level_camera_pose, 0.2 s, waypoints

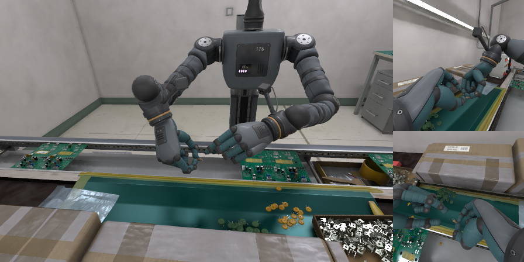R -12 328 420, 61 75 25, -16 43 -89, 0, tips 18 37 106, 19 53 107, 7 45 63, -11 43 56, -22 41 51. L 29 286 408, -79 60 10, 46 49 74, 9, tips 15 -30 125, 16 -66 126, 6 -43 75, -10 -41 66, -21 -39 59. Camera 447, -2 49 87, 100 4 0
R497582355561575525484543411000t500500500i500500500m500500500r500500500l500500500 L507571352421560510546549574009t500500500i500500500m500500500r500500500l500500500

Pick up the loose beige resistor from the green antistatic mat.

Rt500503498i501496498l501500501 L505574352417554513544551574004t500496499i500506499m500500499
